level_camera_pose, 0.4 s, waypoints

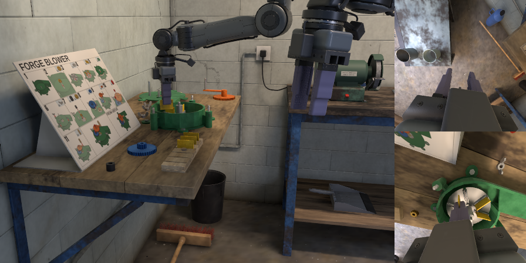R -108 281 1306, -1 100 0, -28 0 96, 2. L 187 145 635, -11 99 -5, -38 0 92, 39. Base. Camera 1217, 0 29 96, 100 0 0
R473570577499600500472500596002 L547536409489599495462500592039 B500500500

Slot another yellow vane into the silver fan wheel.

R472576581499600500469500595000
